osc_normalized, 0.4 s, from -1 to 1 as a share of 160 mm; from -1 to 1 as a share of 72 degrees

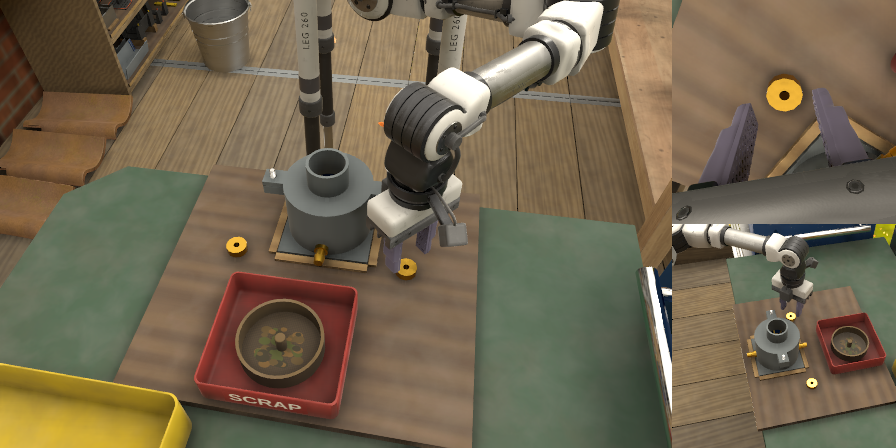R 745 52 65, 0 0 -100, 64 -77 0, 43. Camera 1198 7 665, -64 -7 -77, -7 100 -3

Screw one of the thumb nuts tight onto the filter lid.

[-0.001, -0.001, -0.118, 0.000, 0.000, 0.000, 0.22]
